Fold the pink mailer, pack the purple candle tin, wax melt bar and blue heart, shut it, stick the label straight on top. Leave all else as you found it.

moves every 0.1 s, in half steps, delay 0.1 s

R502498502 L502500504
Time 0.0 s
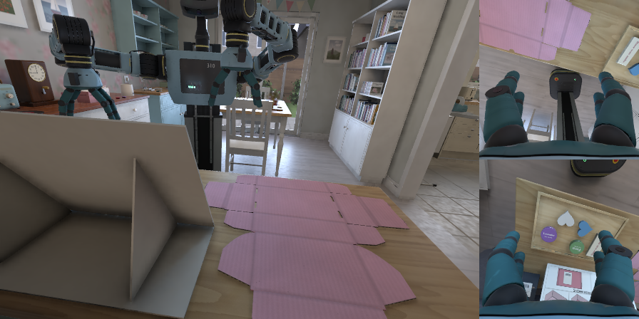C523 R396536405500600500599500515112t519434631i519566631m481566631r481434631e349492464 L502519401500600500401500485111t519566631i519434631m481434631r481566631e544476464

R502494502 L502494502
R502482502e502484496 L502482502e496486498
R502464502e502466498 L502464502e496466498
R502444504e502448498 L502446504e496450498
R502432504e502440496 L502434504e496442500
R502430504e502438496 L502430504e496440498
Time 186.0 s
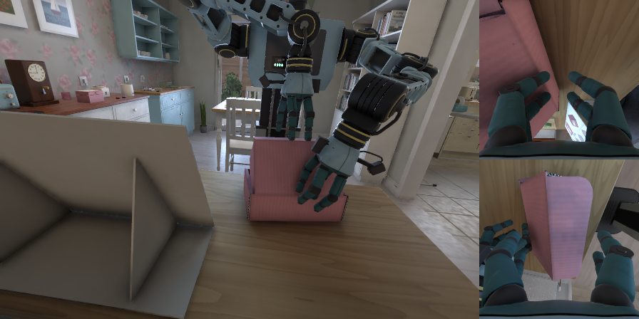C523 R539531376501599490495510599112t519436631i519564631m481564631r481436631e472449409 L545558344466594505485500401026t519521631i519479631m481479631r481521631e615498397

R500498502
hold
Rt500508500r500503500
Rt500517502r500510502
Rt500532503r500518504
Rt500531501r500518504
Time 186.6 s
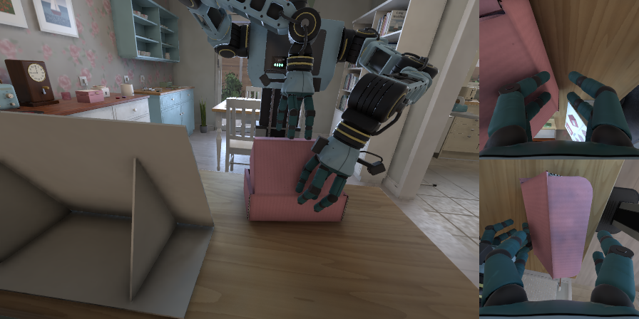C523 R539531376501599490495510599100t519448632i519564631m481564631r481442632e472449409 L544558344466594505485500401026t519521631i519479631m481479631r481521631e615498397

Rt500528498r500518502
Rt500520497r500518501
Rr500518500
Rt500506499r500518499
Rr500517498
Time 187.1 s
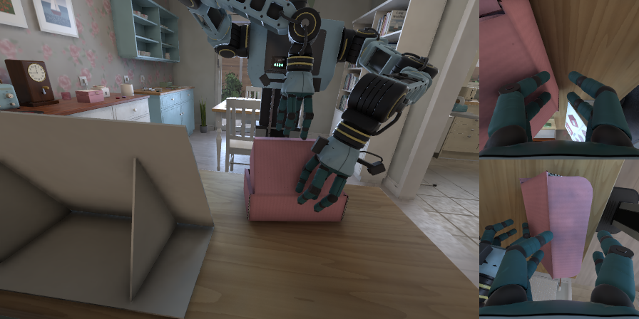C523 R539531376501599490495510599063t519485631i519564631m481564631r481471635e472449409 L544558344466594505485500401026t519521631i519479631m481479631r481521631e615498397

Rr500513497
Rr500509497
Rr500506497
hold
hold
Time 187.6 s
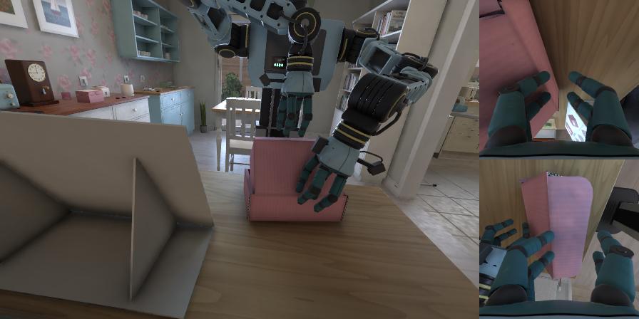C523 R539531376501599490495510599062t519486631i519564631m481564631r481486631e472449409 L544558344466594505485500401026t519521631i519479631m481479631r481521631e615498397

R506510480502500502500
R512520462
R514534460
R510542471496500499500
R503546487487500499500e512514491
R501546496479500499500e509504496
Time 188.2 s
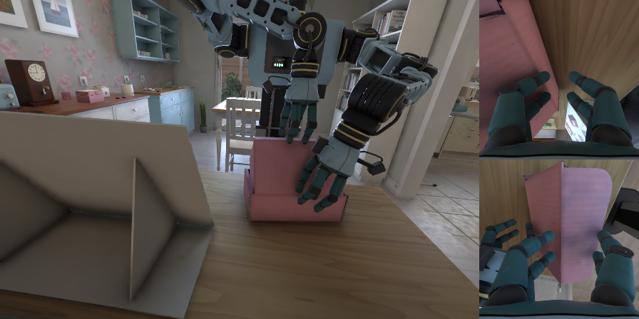C523 R541536371500600490495510599063t519486631i519564631m481564631r481486631e476454406 L545559343466594505485500401026t519521631i519479631m481479631r481521631e615498397

R501546496473500498500
R501546494471500498500
R502546489471500498500
R500546492473500498500
R500546498473500498500 Li500499501
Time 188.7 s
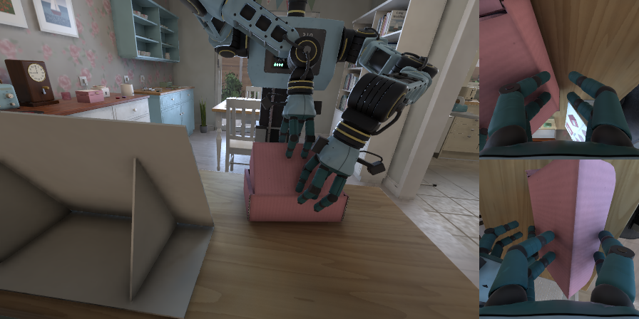C523 R541544369501597476495524597064t519486631i519566631m481565630r481486631e477454405 L545558344466594505485500401025t519521631i519479631m481479631r481521631e615498397

R499544506475500497500m500498501
R500532508481500498500
R502520508
R501508504
Li500497501
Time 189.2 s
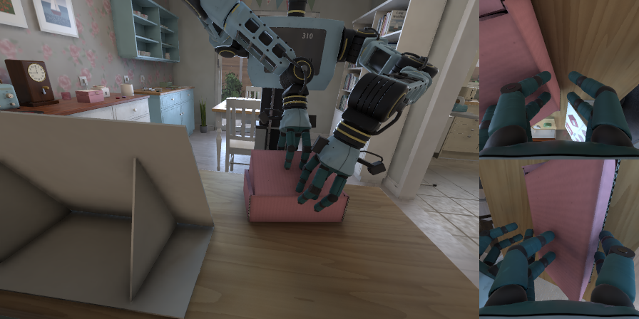C523 R541551369502593462496538593064t519486631i519566631m481566630r481486631e479456404 L545558344466594505485500401024t519521631i519481631m481479631r481521631e615498397

hold
hold
R502500498498500500500 Li500496501
R501500496496498501500
R501502494
R501504496 Li500495501
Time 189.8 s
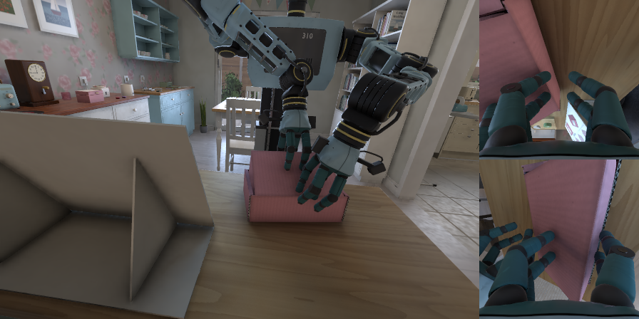C523 R541551369502592461495539592064t519486631i519566630m481566630r481486631e479456404 L545558344466594505485500401024t519521631i519480631m481479631r481521631e615498397

R500506500504500499500
R499508504510500500500e504502499
R499508506516500500500
R500508508519500502500 Li500494501
R499508506515500501500
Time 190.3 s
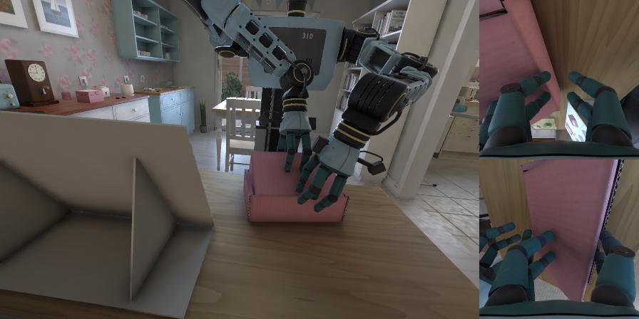C523 R541552369502594465494535593065t519486631i519566630m481566630r481486631e480456404 L545558344466594505485500401025t519521631i519480631m481479631r481521631e615498397

Rt500502501r500501501
Rr500502501
Rt499503500
Rr500502500
Rt499502498 Li500495501
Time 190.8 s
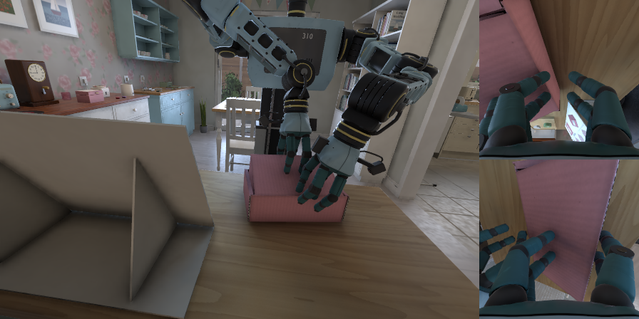C523 R541553369502596471494529595063t519486632i519565631m481565631r481486632e480457404 L545558344466594505485500401026t519521631i519479631m481479631r481521631e615498397

R501502504504500499500 L502498502500496500500
R499504506513500501500 L516490496500478500500
R500508508523500501500t501498501r500499499 L529480491500458500500
R500514508529500502500t502497501r500499498 L528472489500458500500
R500516508533500503500t503496501 L520468487i500501500
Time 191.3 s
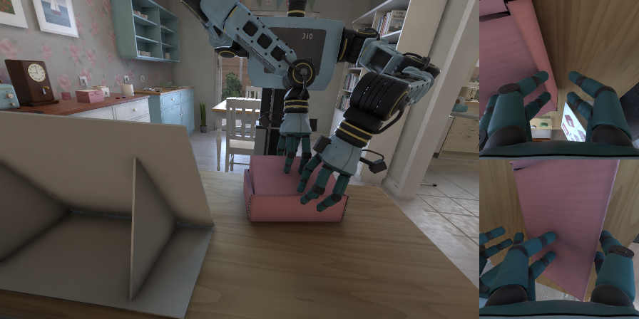C523 R541554370502597475494525597061t518487631i519565631m481564631r481486632e480458404 L546557343466594503493500400029t519521631i519476632m481479631r481521631e617498397

R500520508533500503500t503497501 L508466488i500504499
R497520507533500501500t502499501r500500501 L502468489
R497522507529500500500t499502501 L500472492
R497522507522500499500t497504500 L499478496
R499518506515500501500t495507498 L500482498
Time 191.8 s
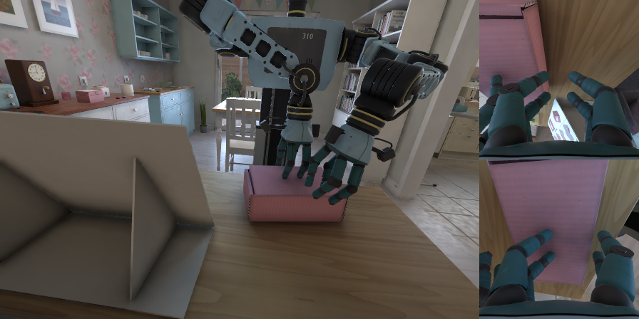C523 R541557371500600497494503600065t520484632i519564631m481564631r481486631e481466402 L549551340466594499506501400026t519521631i519478631m481479631r481521631e620495397

R501510504t495508496 L500484498
R501490504502500500500t497506496 L500488500
R500476502498500500500t500500499r500501500e498482502
R500472502t503496502
Rt503495502
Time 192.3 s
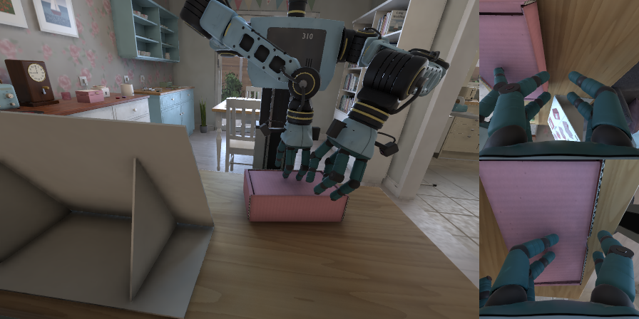C523 R541557371500600501494499600057t516491629i519564631m481564631r481486631e481465402 L548549339466594499506501400026t519521631i519479631m481479631r481521631e620494396

Rt502496502
hold
hold
hold
R484474500496500499500t500495500i500488500m500488500r500494500 L504474509t500494499i500505500m500504500r500495500
R465450498489500498500 L511452520499500496500
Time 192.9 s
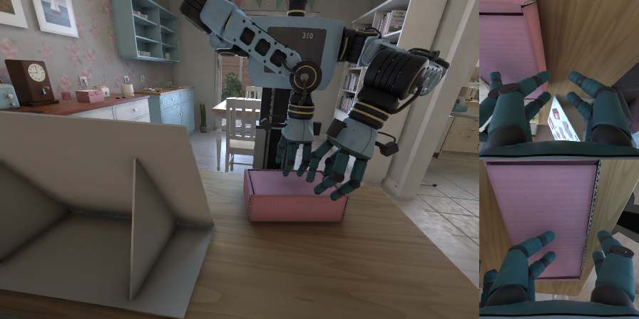C523 R541555371500600500494500600062t518486631i519564631m481564631r481486631e481464402 L549549339466594499506501400026t519521631i519479631m481479631r481521631e620494396

R433428495477500499500i500489500m500489500 L535442545499500488500t500495500r500495500
R405420495465500498500i500490500m500489500r500498500e405428550 L559448573501500477500t500496500i500505500m500504500r500495500e570468509
R376432495451500499500i500489500m500489500e378436569 L583460596501500469500m500504500r500496500e583470514
R360448497442500497500i500490500m500489500e350476587 L598468607504500462500t500498500i500504500
R354464498438500496500i500490500m500489500e333528603 L600474609504500462500i500502499r500497499
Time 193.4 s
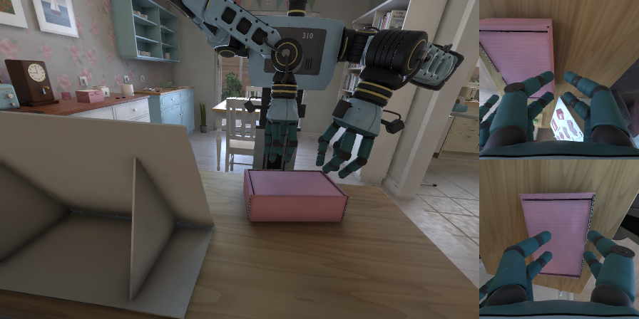C523 R525543369501598481494520598048t518481631i519546632m481545631r481481631e461453412 L558540350476597498506499400011t519513631i519486631m481485631r481514631e633489398

R358472499438500496500i500489500m500489500e339562614 L595478602504500462500t500493498i500510496m500510497r500489496
R377478499444500496500i500489500m500489500e364570615 L581482586505500468500t500498499i500504499m500503499r500496499
R401482498454500498500i500489500m500488500e398564603 L565484569504500472500t500494498i500509497m500509497r500491497
R436488500469502501500i500488500m500488500 L546490547t500503501i500496502m500497502r500506502
R465494500i500487500m500488500 L527496527504502489500r500506502
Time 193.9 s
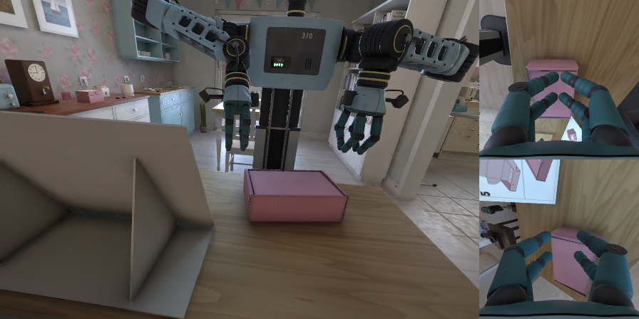C523 R503538368504586449495551586035t518481631i519532632m481531632r481481631e438461429 L573536366495600498507499400000t519509630i519493629m481491629r481506629e643486402

R485498499492502502500t500505498i500492498m500492498r500509497
Rt501500500i500495499m500496499r500500499 Lt500502501i500497501
Ri500497500m500498500r500499501
Rt500497501
R501498504r500498501 B500499500
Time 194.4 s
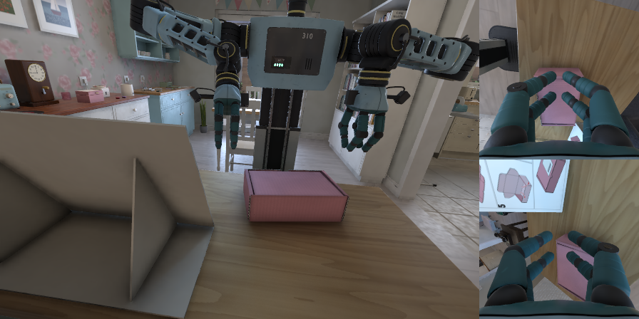C523 R498537367503582443495557582022t519482631i519520631m481519631r481482631e434465434 L576536369500600500506500400008t519513631i519488631m481488631r481512631e645485403

B499492503
B496480507
L497498503 B493465511
B491453514
B490445517
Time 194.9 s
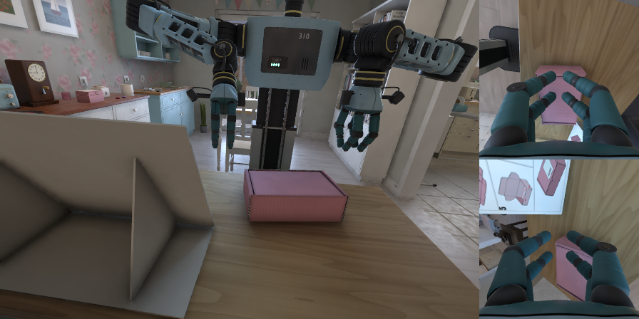C523 R495537368504582443494557582022t518481631i519519631m481519631r481481631e428465434 L572536371500600500507500400008t519513631i519488631m481488631r481512631e639485406

B489441518
B489443518
B491449516
B493460513
B495473508
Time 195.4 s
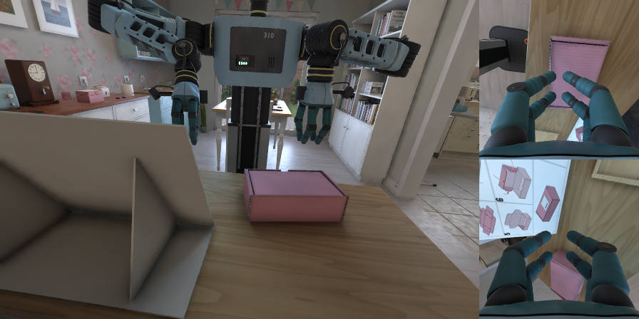C523 R472537372508582443489557581022t518481631i519519631m481519631r481481631e404465433 L549536379501600500513500401008t519513631i519488631m481488631r481512631e615485418

B497488504
hold
hold
hold
hold
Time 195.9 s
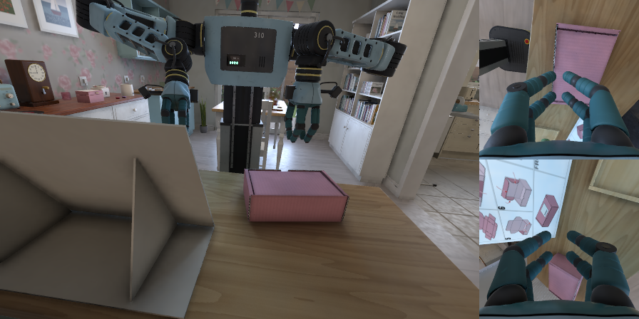C523 R468537372508582443487557581022t518481631i519519631m481519631r481481631e398465433 L546536381500600500515500401008t519513631i519488631m481488631r481512631e610485421

hold
hold
hold
hold
R468504500492502501500e474524532
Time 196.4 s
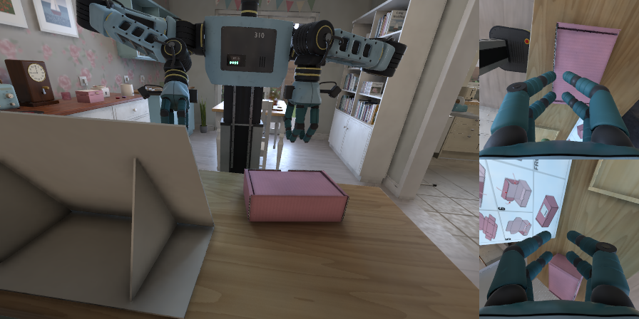C523 R467537372509582443488557581022t518481631i519519631m481519631r481481631e398465433 L544536381500600500515500401008t519513631i519488631m481488631r481512631e610485421

R425508498484506500500e452542569
R374514496476510499500e432562616
R340518493468514500500
R320522493464516501500
R309524493462516501500
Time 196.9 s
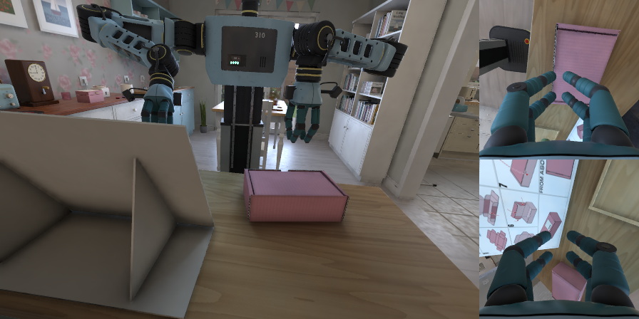C523 R453539371507576435491565575022t518481631i519519631m481519631r481481631e389472447 L545536381500600500515500401008t519513631i519488631m481488631r481512631e610485421

R307524491460518501500
R305524491460518501500
R305524491458518501500e495506589
R305524493460516501500e499498557
R305524493460516501500e501496526
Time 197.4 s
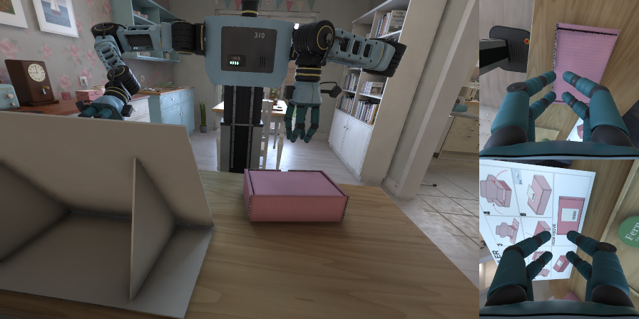C523 R413543367497554416500584554022t518481631i519519631m481519631r481481631e384478475 L545536381500600500515500401008t519513631i519488631m481488631r481512631e610485421

R309528491462516501500e499496496
R322536477464514501500e499504450
R345546460466510500500
R388550442470506500500
R431548434476502501500e519540385
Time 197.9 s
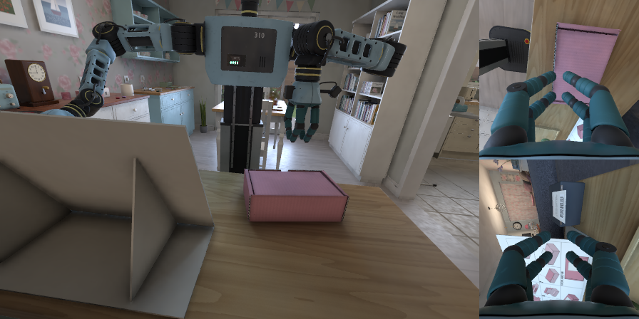C523 R380549364488535407503594535022t518481631i519519631m481519631r481481631e384478472 L544536381500600500515500401008t519513631i519488631m481488631r481512631e610485421

R469532448484500500500e519532411
R490518469e513524448
Re507514477
hold
hold
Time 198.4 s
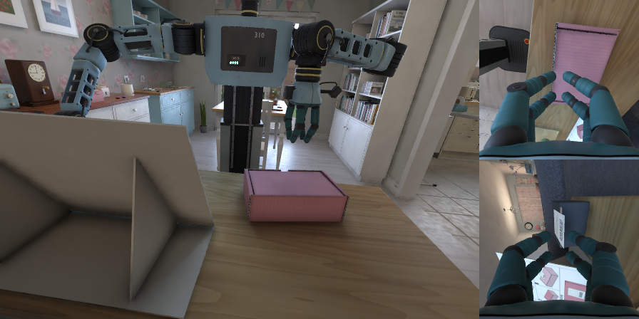C523 R370555355488525404503597525022t518481631i519519631m481519631r481481631e386483457 L544536381500600500515500401008t519513631i519488631m481488631r481512631e610485421

hold
hold
R503512479t500501500i500498500m500499500r500501500
R501524462t500505499i500493498m500493498r500507498
R499528448t500501500i500498500m500499500r500501500
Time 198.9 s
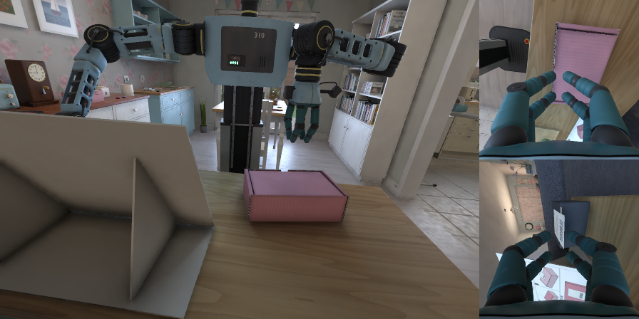C523 R370556354488525404503597524021t518481631i519518631m481518631r481482631e387484454 L544536381500600500515500401008t519513631i519488631m481488631r481512631e610485421

R499522444t500501500
R497514446500500500500m500502501r500498501
R498506452
R498502468i500501500
hold
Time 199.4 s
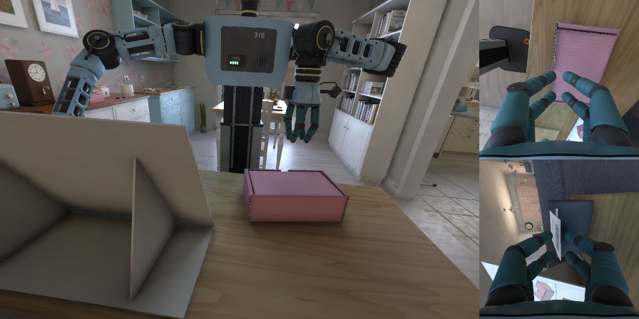C523 R370560344488524404503597524017t518483631i519516631m481517631r481483631e391489446 L544536381500600500515500401008t519513631i519488631m481488631r481512631e610485421

R501498494
hold
hold
hold
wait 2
R502496504
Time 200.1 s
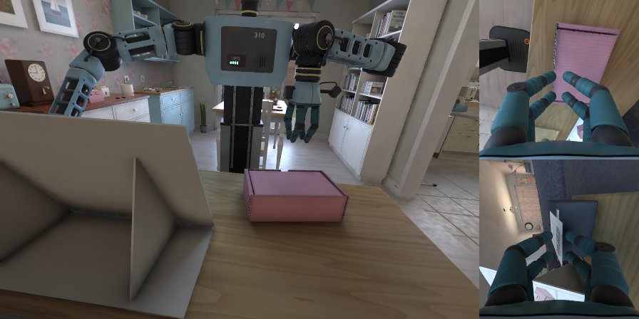C523 R369560342488524404503597524018t518483631i519517631m481518631r481483631e392490444 L544536381500600500515500401008t519513631i519488631m481488631r481512631e610485421

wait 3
R502496502t500505500i500495500m500494500r500506500
hold
Rt500505500i500495500m500494500r500506500
Rt500505500i500495500m500494500r500506500
Rt500505500i500495500m500494500r500506500
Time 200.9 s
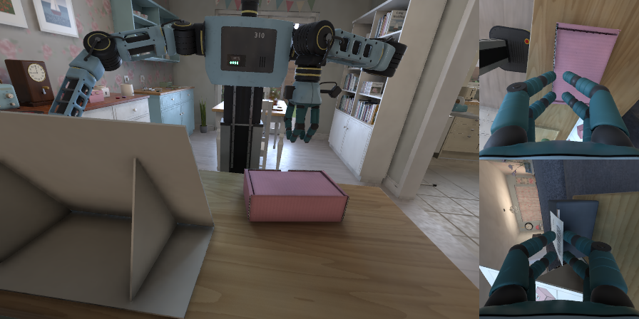C523 R369560342488524404503597524006t518489631i519511631m481511631r481489631e392490444 L544536381500600500515500401008t519513631i519488631m481488631r481512631e610485421

Rt500505500i500495500m500494500r500506500
Rt500505500i500495500m500495500r500505500
Rt500502499i500497498m500496498r500504498
Rt500504497i500492496m500491495r500508495
Rt500507496i500488494m500487493r500513493
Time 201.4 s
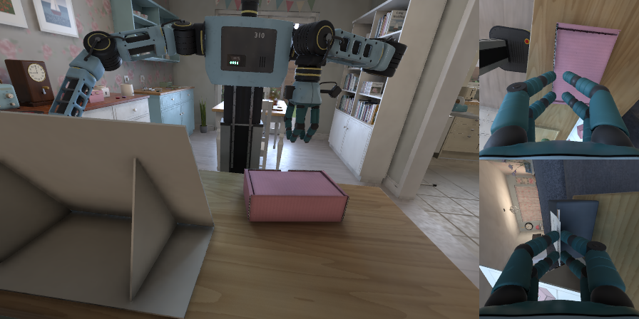C523 R369560342488524404503597524000t518493631i519507631m481507631r481493631e392490444 L544536381500600500515500401008t519513631i519488631m481488631r481512631e610485421

Rt500507496
R503490506
R503484508i500490495
R504476512
R504468516
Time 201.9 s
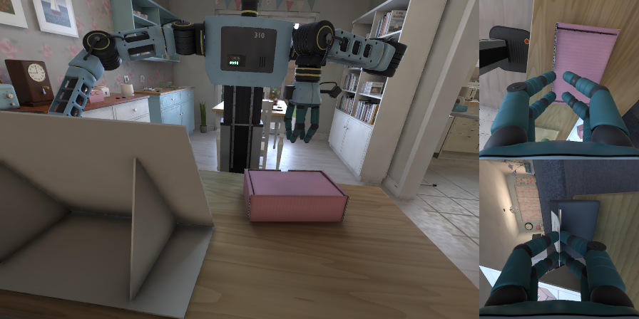C523 R369559342488525404503597524000t518494630i519506630m481506631r481494631e392489445 L544536381500600500515500401008t519513631i519488631m481488631r481512631e610485421

R505462522
R505458526
R507456535
R508450545
R516454564502498500500 L499500496
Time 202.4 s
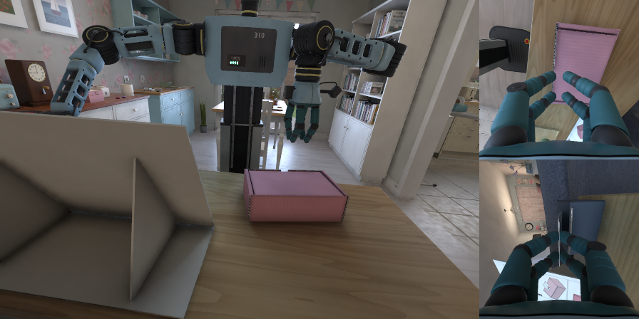C523 R370553346488525404503597525000t518494630i519506630m481506631r481494631e388485451 L544536381500600500515500401008t519513631i519488631m481488631r481512631e610485421

R526458587504498499500 L499502492
R538458618508498499500 L498504486500502500500
R551456641510498499500e491456650 L498504482
R574452650512498498500e503458661 L497506480
R599454642512496498500 L495506478498502500500
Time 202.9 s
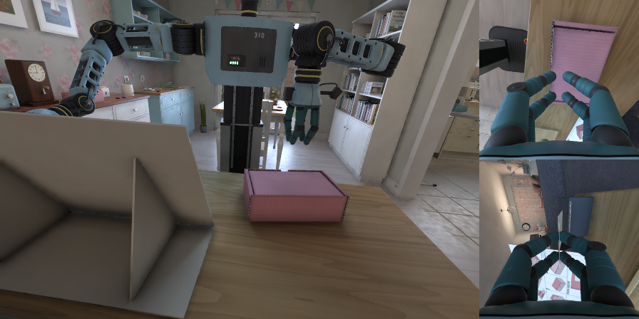C523 R375545366488529405504596529000t518494630i519506630m481506631r481494631e384477471 L544537378500600501514501401008t519513631i519488631m481488631r481512631e608486420

R633462608512494498500 L495506474
R660470566512490498500 L494508471498502500500
R678480523512490498500 L494508467
R687488496510490499500 L493510465500504500500
R689494483510490499500 L491510465
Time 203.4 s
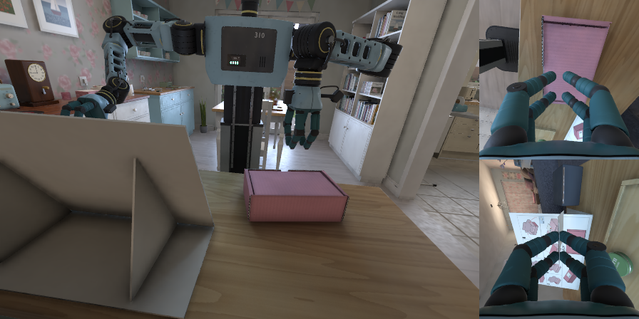C523 R401539382491537407503593536000t518494630i519506630m481506631r481494631e385470489 L543538373500600500513500401008t519513631i519488631m481488631r481512631e605486418

R691496479510490499500 L491510465498504500500
R691496477510490501500 L491510465498504500500
R691496477510490501500 L491510463
R690496475510490501500e527570337 L491510461498504500500
R690496475510490499500e548568326 L491510461
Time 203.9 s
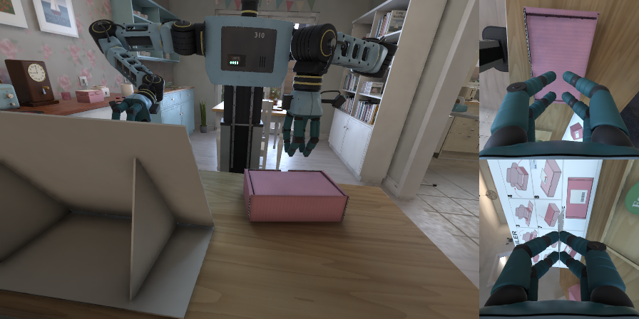C523 R440538376497543410501590543000t518494630i519506630m481506631r481494631e385480463 L540540365501600500510500401008t519513631i519488631m481488631r481512631e598486415

R690494475508490499500e571562319 L491510463498504500500
R690494475508490501500e596560322 L493510465
R691494477508490501500 L494508469
R693496479508490501500 L494508471500502500500
R694498485510492499500 L494506472
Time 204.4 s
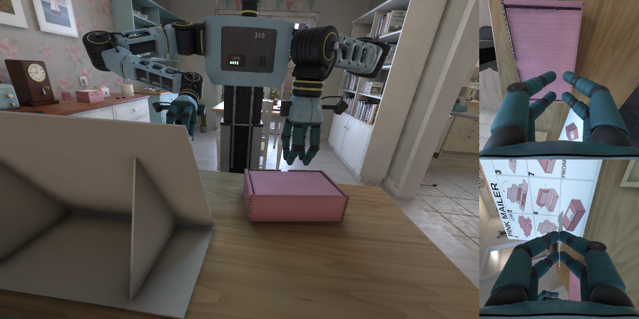C523 R476538371502548412498588548000t518494630i519506630m481506631r481494631e402492430 L539542358501600500508500400008t519513631i519488631m481488631r481512631e592487412

R694502491510494499500 L493506475500504500500
R693508499510494499500 L493506477
R693512507510496499500e679538430 L493506479
R687516514510496499500 L496504482
R680518517510498499500 L496504484498502502500
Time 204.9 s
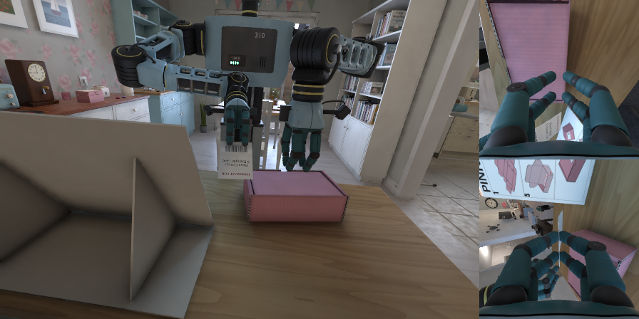C523 R512540370504553415497585553000t518494630i519506630m481506631r481494631e434501413 L537544353501600501507501400008t519513631i519488631m481488631r481512631e587487411

R653516516510498499500 L496502486
R623512514 L494502487
R580506510506498499500
R541504507
hold
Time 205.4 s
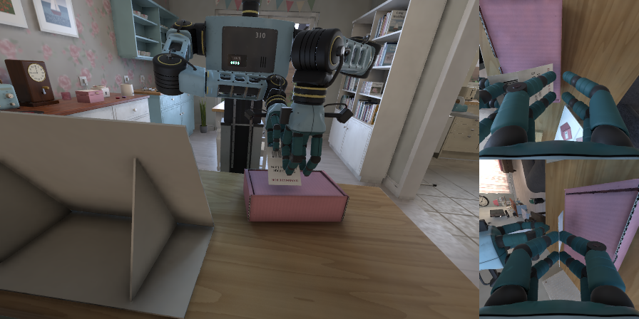C523 R535542372504557418497582557000t518494630i519506630m481506631r481494631e455504412 L537545350499600500506500400008t519513631i519488631m481488631r481512631e585487410

hold
hold
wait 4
R496500501
Rt500506498m500488494 L498498502
hold
